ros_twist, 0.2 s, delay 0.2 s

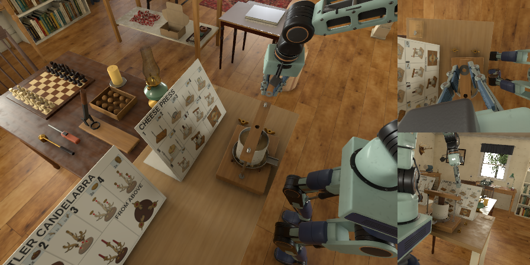R 407 -105 305, 8 -27 -96, -97 -23 -1, 26. Base. Camera 392 502 833, 26 -53 -80, -92 -39 -3

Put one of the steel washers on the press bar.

twist: {linear: {x: -0.001, y: 0.001, z: -0.046}, angular: {x: 0.00, y: 0.00, z: 0.00}}
gripper: {position: 0.016}
cmd_vel: {linear: {x: 0.000, y: 0.000}, angular: {z: 0.00}}
